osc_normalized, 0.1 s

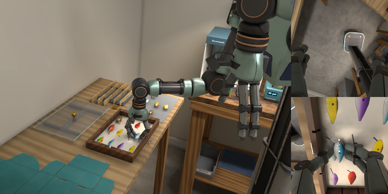R 468 -207 22, 0 0 -100, 91 -41 0, 22, tips 0 -21 145, 12 19 147, -12 18 146. L 315 327 460, 0 0 -100, 0 -100 0, 126, tips 0 75 145, 12 -74 147, -12 -74 147. Base. Camera 576 833 763, -11 -88 -46, -99 9 7

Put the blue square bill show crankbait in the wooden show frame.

[0.003, 0.001, 0.014, 0.034, 0.063, 0.000, 0.62, 0.000, 0.000, 0.000, 0.000, 0.000, 0.000, 0.000, 0.000, 0.000, 0.000, 0.000, 0.000, 0.000, 0.000, 0.000, -1.00, 0.000, 0.000, 0.000, 0.000, 0.000, 0.000, 0.000, 0.000, 0.000, 0.000, 0.000, 0.000]
